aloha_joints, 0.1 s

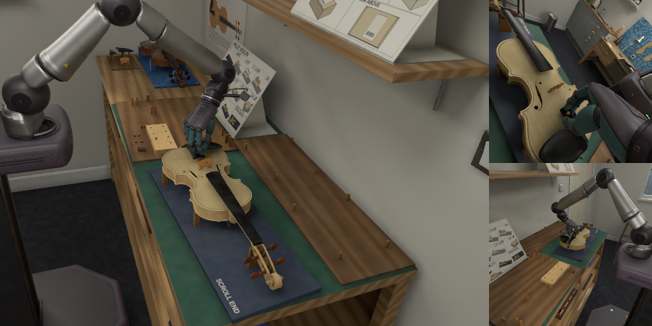R joints 14 47 14 78 149 -89 -25, 516 -125 136, 0 -1 -100, -83 -56 0, 12, tips 14 33 124, 23 59 125, 7 61 125, -10 42 64, -22 40 57. Torso joints 708. Base. Camera 150 -1195 775, 37 77 -52, 92 -39 8
[0.242, 0.827, 0.242, 1.367, 2.603, -1.545, -0.436, 0.13, 0.014, 0.033, 0.124, 0.023, 0.059, 0.125, 0.007, 0.061, 0.125, -0.010, 0.042, 0.064, -0.022, 0.040, 0.057, 0.708, 0.000, 0.000, 0.000]

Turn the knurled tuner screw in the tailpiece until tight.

[0.242, 0.828, 0.242, 1.369, 2.604, -1.543, -0.435, 0.16, 0.015, 0.033, 0.124, 0.024, 0.064, 0.127, 0.007, 0.063, 0.125, -0.010, 0.041, 0.065, -0.021, 0.039, 0.059, 0.708, 0.000, 0.000, 0.000]
